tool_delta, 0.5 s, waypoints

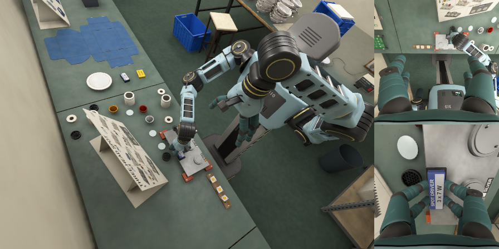R 131 890 383, 0 100 -1, 86 0 51, 22, tips 19 -20 129, 19 19 130, -19 19 130, -19 -20 130. L 203 404 275, 0 100 0, -50 0 86, 112, tips 19 66 131, 19 -66 131, -19 -66 131, -19 66 131. Base. Camera 944, 17 84 52, 98 -19 0

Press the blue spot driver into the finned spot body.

R502499483500500500511t500494501i500508501m500508501r500493501 L482482594500500480466t500478500i500521500m500521500r500479500 B500500500
